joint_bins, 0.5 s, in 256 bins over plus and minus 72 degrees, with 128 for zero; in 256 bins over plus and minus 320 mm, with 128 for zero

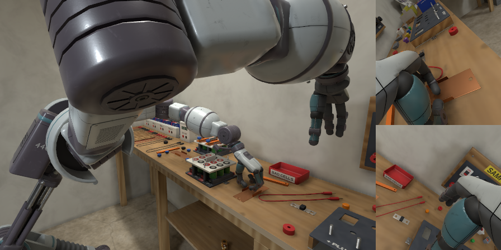R joints 59 118 -21 103 115 -55 2, 583 -636 312, 0 0 -100, 100 0 0, 119, tips 21 -14 152, 30 130 154, 6 130 155. L joints 128 1 -104 85 99 -36 -4, 641 -366 9, 1 -5 -100, -7 100 -5, 5, tips 24 -36 133, 27 -68 136, 9 -55 93. Torso joints 342. Base. Camera -54 -834 464, 60 77 -20, 78 -62 -3

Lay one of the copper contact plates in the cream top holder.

128 128 128 128 128 128 128 255 128 128 128 128 128 128 128 128 128 128 128 128 128 128 128 128 1 128 126 127 129 130 127 128 128 125 128 128 128 128
